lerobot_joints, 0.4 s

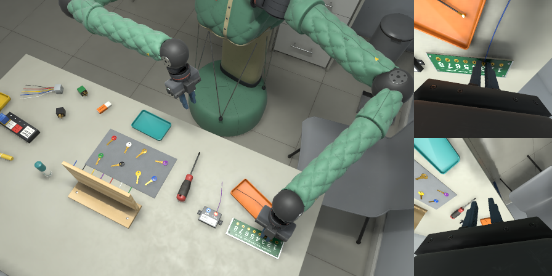R joints 94 13 -81 104 93 -84 12, 644 220 175, 4 26 -97, -98 18 0, 24. L joints 109 71 -119 85 93 -66 16, 827 682 23, 26 1 -97, -4 100 0, 10. Torso joints 511. Camera 1122 646 1108, -38 -28 -88, -60 80 1
{"right_j1.pos": 93.9, "right_j2.pos": 13.4, "right_j3.pos": -80.9, "right_j4.pos": 104.4, "right_j5.pos": 92.9, "right_j6.pos": -83.8, "right_j7.pos": 11.9, "right_grip.pos": 22, "left_j1.pos": 109.4, "left_j2.pos": 70.6, "left_j3.pos": -118.6, "left_j4.pos": 84.9, "left_j5.pos": 93.0, "left_j6.pos": -65.6, "left_j7.pos": 15.6, "left_grip.pos": 9, "t1.pos": 510.7}

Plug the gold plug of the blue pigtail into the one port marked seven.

{"right_j1.pos": 94.0, "right_j2.pos": 13.4, "right_j3.pos": -80.8, "right_j4.pos": 104.4, "right_j5.pos": 92.9, "right_j6.pos": -83.8, "right_j7.pos": 11.9, "right_grip.pos": 22, "left_j1.pos": 109.6, "left_j2.pos": 70.7, "left_j3.pos": -118.4, "left_j4.pos": 84.9, "left_j5.pos": 93.0, "left_j6.pos": -66.0, "left_j7.pos": 15.5, "left_grip.pos": 0, "t1.pos": 510.7}
